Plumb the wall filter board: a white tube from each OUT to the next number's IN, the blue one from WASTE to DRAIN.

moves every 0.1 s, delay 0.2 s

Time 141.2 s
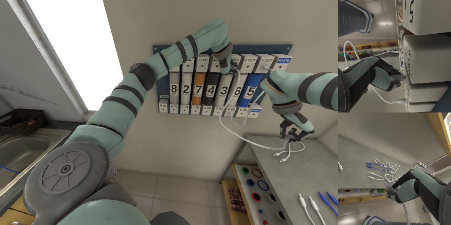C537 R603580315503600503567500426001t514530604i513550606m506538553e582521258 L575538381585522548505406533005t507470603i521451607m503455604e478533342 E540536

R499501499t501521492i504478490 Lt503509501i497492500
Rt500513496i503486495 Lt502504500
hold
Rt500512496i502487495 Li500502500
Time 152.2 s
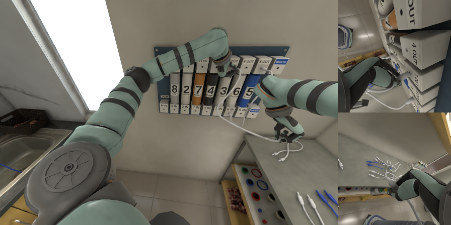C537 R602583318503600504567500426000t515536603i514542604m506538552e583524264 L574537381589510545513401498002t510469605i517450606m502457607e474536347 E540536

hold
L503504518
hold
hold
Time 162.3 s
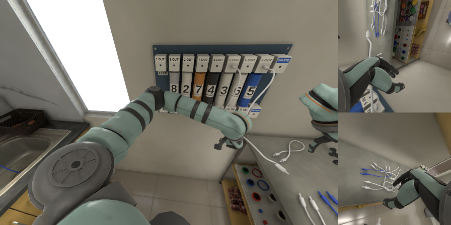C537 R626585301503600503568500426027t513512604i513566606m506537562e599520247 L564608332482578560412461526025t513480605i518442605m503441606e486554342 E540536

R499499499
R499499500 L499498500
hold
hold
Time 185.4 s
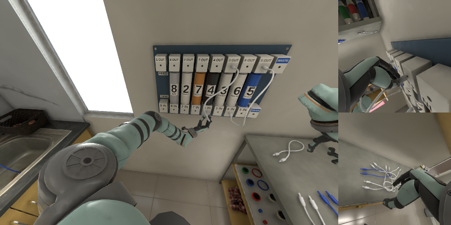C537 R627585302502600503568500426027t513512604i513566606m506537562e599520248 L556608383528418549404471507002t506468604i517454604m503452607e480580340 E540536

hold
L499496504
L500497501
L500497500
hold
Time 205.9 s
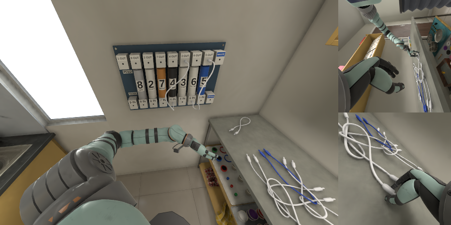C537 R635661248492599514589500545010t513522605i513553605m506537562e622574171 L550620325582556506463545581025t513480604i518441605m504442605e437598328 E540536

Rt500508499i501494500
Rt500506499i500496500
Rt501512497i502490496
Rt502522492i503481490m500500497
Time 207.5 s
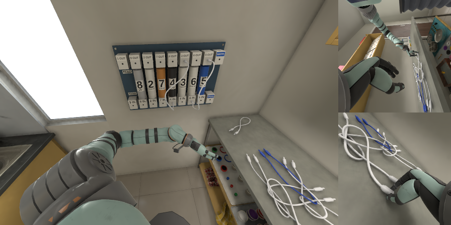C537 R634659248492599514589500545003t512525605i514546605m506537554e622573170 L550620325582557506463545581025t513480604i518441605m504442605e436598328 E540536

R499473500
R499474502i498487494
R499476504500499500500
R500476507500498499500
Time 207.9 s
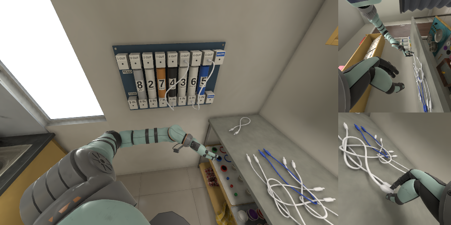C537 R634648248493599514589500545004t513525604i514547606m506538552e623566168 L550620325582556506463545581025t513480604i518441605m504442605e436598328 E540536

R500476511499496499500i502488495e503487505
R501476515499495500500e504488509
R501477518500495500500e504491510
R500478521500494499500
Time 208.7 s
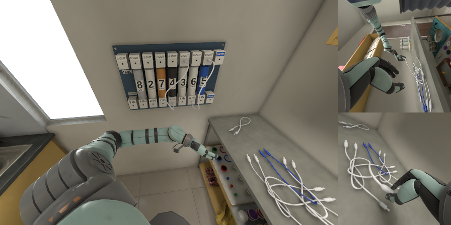C537 R635628262493599512582499557004t514525605i513547605m506538552e625556173 L550620325582556506463545581025t513480604i518441605m504442605e436598328 E540536

R501480523500493499500
R500480523500493499500
R501479523500493499500
R501479523500494499500
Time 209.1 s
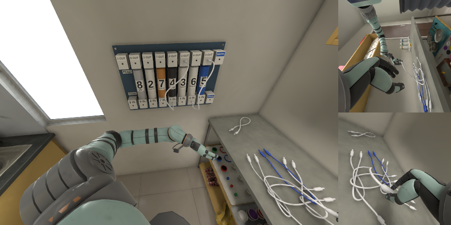C537 R636620272493599510576499565004t514525604i513547605m506538552e627555180 L550620325582556506463545581025t513480604i518441605m504442605e436598328 E540536

R501480523500494499500t501513496
R501480523500493499500
R500480523500493499500
R500480522500494499500
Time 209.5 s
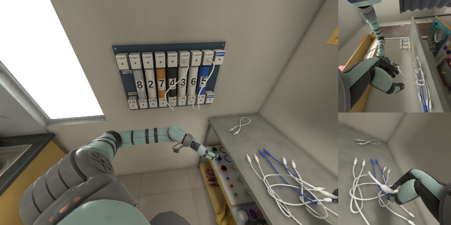C537 R637611283493599508569499572004t513525604i513548605m506538552e628553188 L550620325582556506463545581025t513480604i518441605m504442605e436598328 E540536

R501480522500493499500
R501480523500493499500
R500479523500494499500
R500479522500494499500
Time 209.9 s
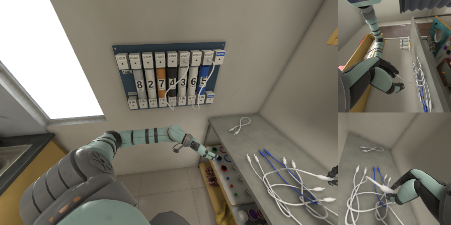C537 R637603293493600507561499579004t513526604i513548605m506538552e628551196 L550620325582556506463545581025t513480604i518441605m504442605e436598328 E540536

R501480522500493499500
R501480522500493499500
R501480523499494499500
R501480523499494499500
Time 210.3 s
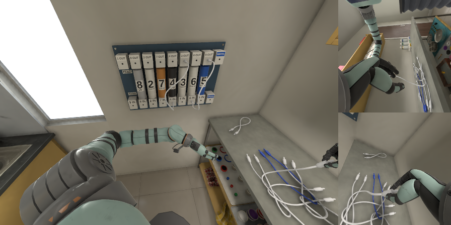C537 R638595303494600505552499585004t513526604i513548605m506538552e628550205 L550620325582556506463545581025t513480604i518441605m504442605e436598327 E540536

R500480522500493499500
R500480522500493499500t501516495i503484493
R501479522500494499500t501518494i503481492
R501484516500495499500t502521493i504479491
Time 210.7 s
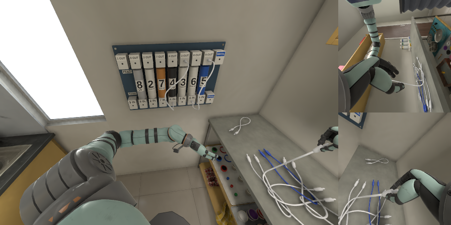C537 R638586314494600503543500590004t513526604i513548605m506538552e625548216 L550620325582556506463545581025t513480604i518441605m504442605e436598327 E540536

R500492507t503523491i504477488
Rt505525490i503475486
Rt506527489i505474485 L500498498
Ri505474486
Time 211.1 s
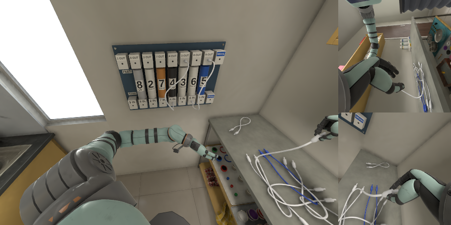C537 R639581320495600502538500593003t511526604i514547605m506538552e623546224 L550620324582556506463545581025t513480604i518441605m504442605e436598327 E540536

Ri505475486
hold
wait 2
Rt507528488i505475487
hold
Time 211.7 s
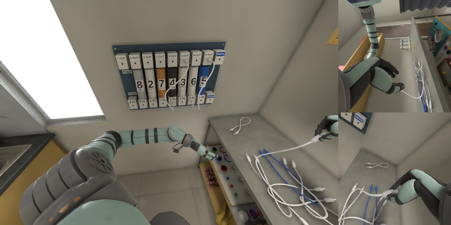C537 R639582320495600503538500593004t511525605i514546605m506538552e623546224 L550620324582556506463545581025t513480604i518441605m504442605e436598327 E540536

hold
hold
R499498499
hold
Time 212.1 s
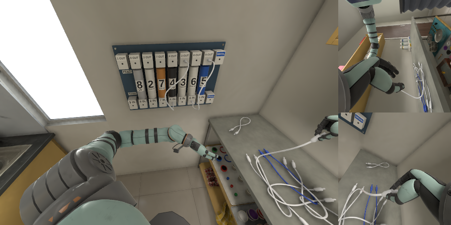C537 R639582320495600503538499592004t513526604i514547606m506538552e623546224 L550620324582556506463545581025t513480604i518441605m504442605e436598327 E540536

hold
R500493504500499500500t502526489i506474486
R501487512500497500500
R500485514500496500500
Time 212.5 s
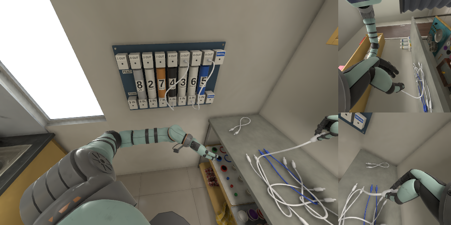C537 R639581320495600503538500592003t515526604i513547606m506538552e623546224 L550620324582556506463545581025t513480604i518441605m504442605e436598327 E540536

R499486510500497500500
R499486506500498499500
R500484503
R500482502500499500500
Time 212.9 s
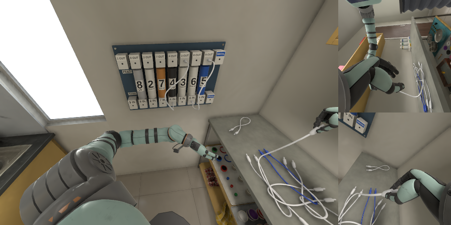C537 R639576325494600502534500594003t515526604i513547606m506538552e619544231 L550620324582556506463545581025t513480604i518441605m504442605e436598327 E540536

R500480501t501526489i506473485
R499477501
R499475501
R499477499
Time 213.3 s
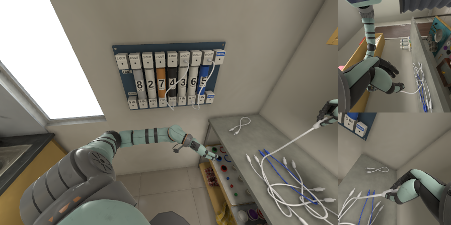C537 R640569327495600501532500595003t515526604i513547606m506538552e617541235 L550620324582556506463545581025t513480604i518441605m504442605e436598327 E540536

R499480498
R500482498
R500482499
R499482499t500526489
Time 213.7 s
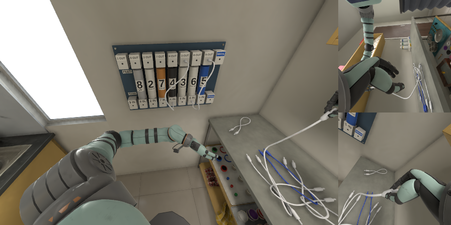C537 R639560327495600501532500595003t515526604i513547606m506538552e614536237 L550620324582556506463545581025t513480604i518441605m504442605e436598327 E540536

R499482498
R499482498
R499482498
R499482498
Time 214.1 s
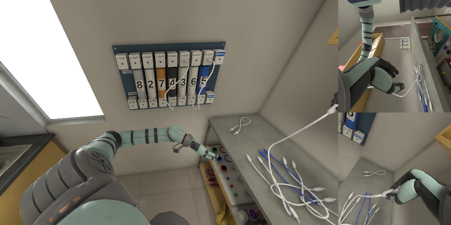C537 R640552328495600501532500595003t513526604i513547606m506538552e612532239 L550620324582556506463545581025t513480604i518441605m504442605e436598327 E540536

R499482498
R499488498
R499494498t507526489
hold
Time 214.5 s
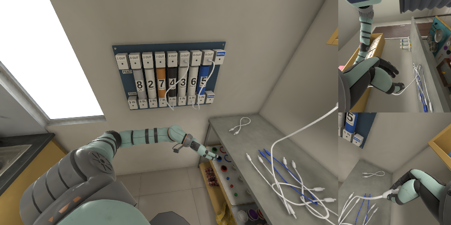C537 R639545328495600501532500595003t509526604i513547605m506538552e608528242 L550620324582556506463545581025t513480604i518441605m504442605e436598327 E540536

hold
hold
hold
hold
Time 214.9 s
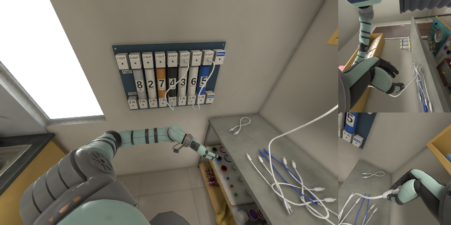C537 R639544328495600501532500595003t510526604i513547605m506538552e607527243 L550620324582556506463545581025t513480604i518441605m504442605e436598327 E540536

R500498497
hold
Rt507526489
hold
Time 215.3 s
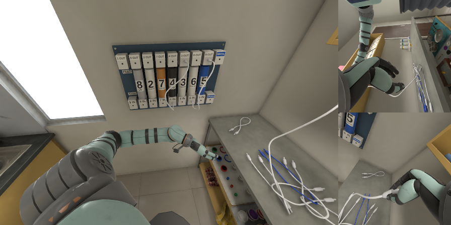C537 R640544327495600501532500595003t511526604i513547605m506538552e607527243 L550620324582556506463545581025t513480604i518441605m504442605e436598327 E540536

hold
hold
hold
hold
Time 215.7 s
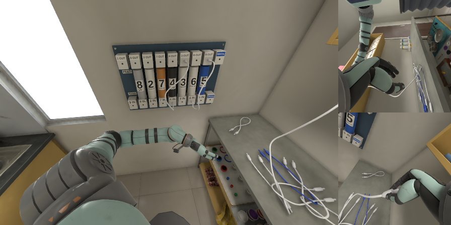C537 R640544327495600501532500595004t514526605i513547605m506538552e607527243 L550620324582556506463545581025t513480604i518441605m504442605e436598327 E540536

hold
hold
hold
Rt501527489
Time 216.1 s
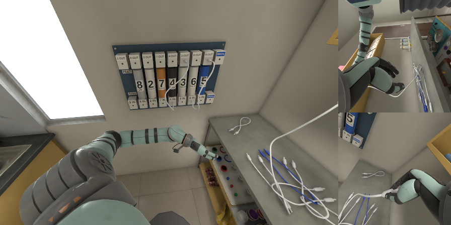C537 R640544327495600501532500595004t515526605i514547605m506538552e607527243 L550620324582556506463545581025t513480604i518441605m504442605e436598327 E540536

hold
hold
hold
hold
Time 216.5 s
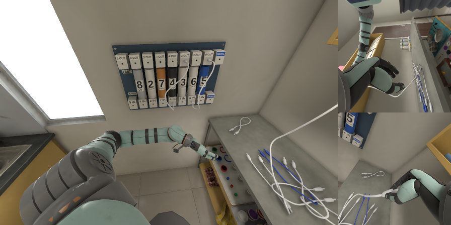C537 R640544327495600501532500595004t515526605i514547605m506538552e607527243 L550620324582556506463545581025t513480604i518441605m504442605e436598327 E540536

hold
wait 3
Rt500527489
hold
hold
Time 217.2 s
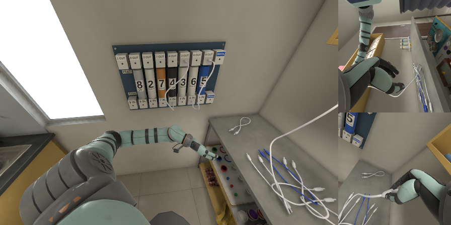C537 R640544327495600501532500595004t515525605i514546605m506538552e607527243 L550620324582556506463545581025t513480604i518441605m504442605e436598327 E540536

hold
hold
Rt506527489
hold
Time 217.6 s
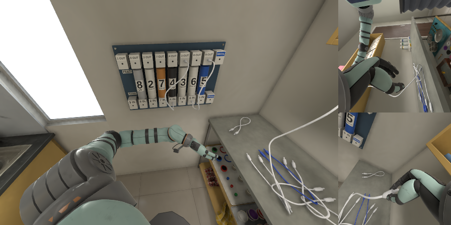C537 R640544327495600501532500595004t510526604i514546605m506538552e607527243 L550620324582556506463545581025t513480604i518441605m504442605e436598327 E540536

hold
hold
hold
hold
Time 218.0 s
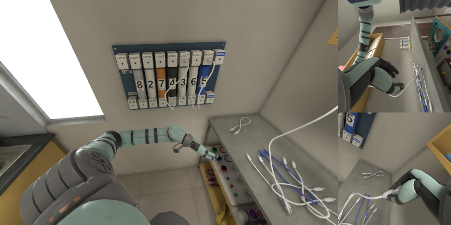C537 R640544327495600501532500595004t510526604i514546605m506538552e607527243 L550620324582556506463545581025t513480604i518441605m504442605e436598327 E540536

Rt507527489
hold
hold
hold
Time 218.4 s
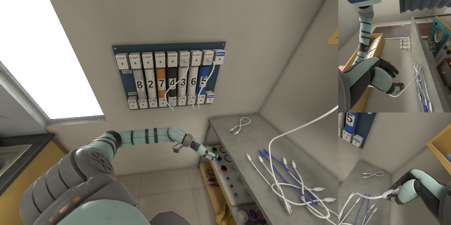C537 R640544327495600501532500595004t511525605i514546605m506538552e607527243 L550620324582556506463545581025t513480604i518441605m504442605e436598327 E540536

hold
hold
hold
hold
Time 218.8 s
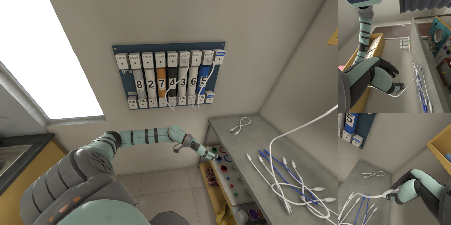C537 R640544327495600501532500595004t513525605i514546605m506538552e607527243 L550620324582556506463545581025t513480604i518441605m504442605e436598327 E540536

hold
hold
hold
hold
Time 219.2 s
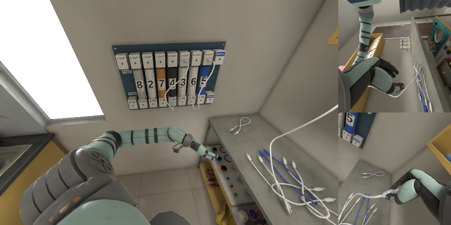C537 R640544327495600501532500595004t513525605i514546605m506538552e607527243 L550620324582556506463545581025t513480604i518441605m504442605e436598327 E540536

hold
hold
hold
hold
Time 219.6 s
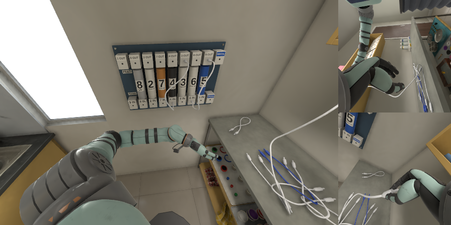C537 R640544327495600501532500595004t513525605i514546605m506538552e607527243 L550620324582556506463545581025t513480604i518441605m504442605e436598327 E540536

hold
hold
hold
hold
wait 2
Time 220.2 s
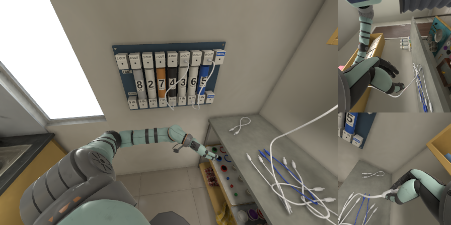C537 R640544327495600501532500595004t514525605i514546605m506538552e607527243 L550620324582556506463545581025t513480604i518441605m504442605e436598327 E540536

hold
hold
hold
hold
hold
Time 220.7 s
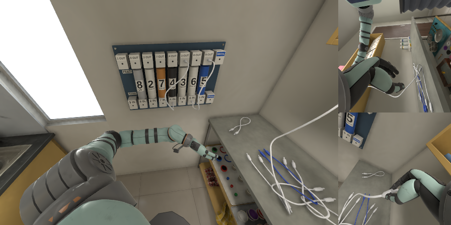C537 R640544327495600501532500595004t514525605i514546605m506538552e607527243 L550620324582556506463545581025t513480604i518441605m504442605e436598327 E540536

hold
hold
hold
hold
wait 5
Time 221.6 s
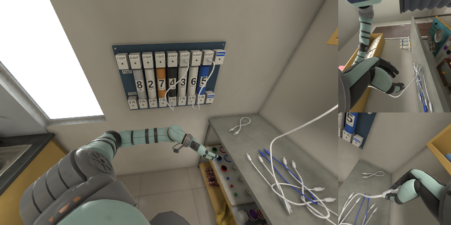C537 R640544327495600501532500595004t514525605i514546605m506538552e607527243 L550620324582556506463545581025t513480604i518441605m504442605e436598327 E540536

hold
hold
B502500502
B511499514
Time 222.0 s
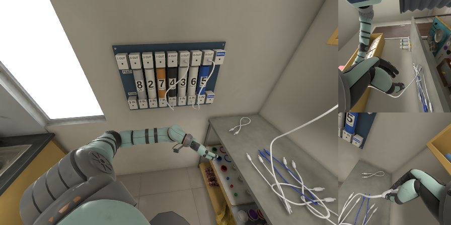C537 R640544327495600501532500595004t514525605i514546605m506538552e607527243 L550620324582556506463545581025t513480604i518441605m504442605e436598327 E540536

B525499532
R503502503t502528489 B536500545
B538500548
B533500542
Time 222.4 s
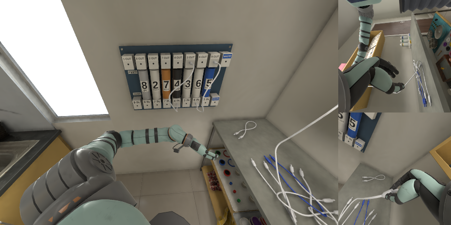C537 R640543328495600502532499595004t514525605i514546605m506538552e608527243 L551619326583556506464545582025t513480604i518441605m504442605e439598330 E540536

B521500526
hold
hold
hold
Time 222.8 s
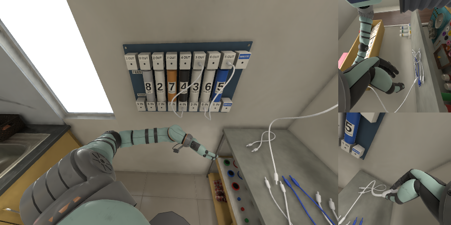C538 R639546327494600500532502595004t513525605i514546605m506538552e604527238 L548621323582557505463546581025t513480604i518441605m504442605e432597323 E540536

hold
hold
hold
hold
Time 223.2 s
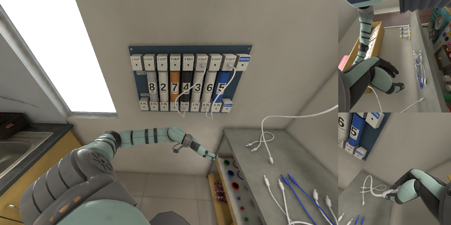C537 R640543328495600502532499595004t513525605i514546605m506538552e609527244 L550619325583556506463545581025t513480604i518441605m504442605e437598330 E540536

hold
hold
hold
hold
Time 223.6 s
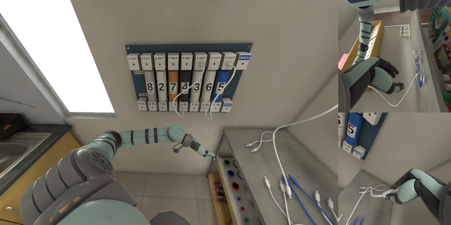C537 R639544327495600501532501595004t513525605i514546605m506538552e607527241 L549620324582557506463546581025t513480604i518441605m504442605e435598326 E540536

hold
hold
R500500500
hold
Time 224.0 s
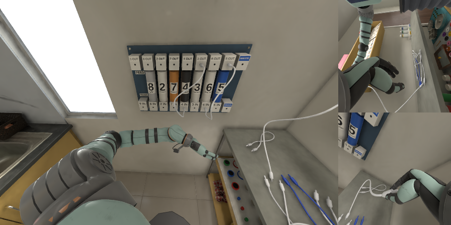C537 R640544327495600502532500595004t513525605i514546605m506538552e607527243 L550620325582556506463545581025t513480604i518441605m504442605e436598328 E540536

L499498498
hold
hold
hold
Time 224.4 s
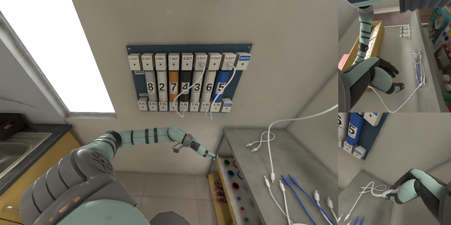C537 R640544327495600501532500595004t513525605i514546605m506538552e607527242 L550620324582556506463545581025t513480604i518441605m504442605e436598327 E540536

hold
hold
hold
hold
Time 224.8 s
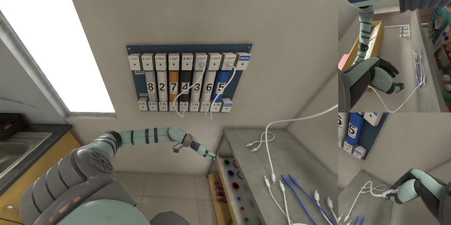C537 R640544327495600501532500595004t513525605i514546605m506538552e607527242 L550620325582556506463545581025t513480604i518441605m504442605e436598327 E540536

hold
hold
hold
hold
